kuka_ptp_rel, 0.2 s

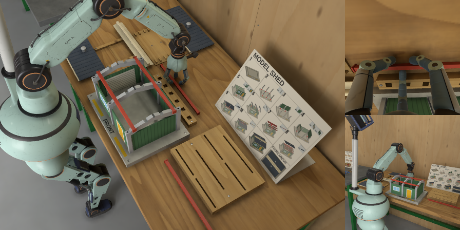R joints 9 41 90 0 45 112, 520 -92 2, -5 -1 -100, -52 -85 4, 33, tips 0 -26 146, 22 13 146, -19 11 146. Torso joints 285. Base. Camera -35 -1023 1218, 30 51 -81, 87 -50 0

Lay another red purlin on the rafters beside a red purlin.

GRIP(28.2)
SET_thumb({thumb_x 0.0, thumb_y 4.5, thumb_z 0.0})
SET_index({index_x -4.1, index_y -2.1, index_z 0.0})
SET_middle({middle_x 5.4, middle_y -2.9, middle_z -0.3})
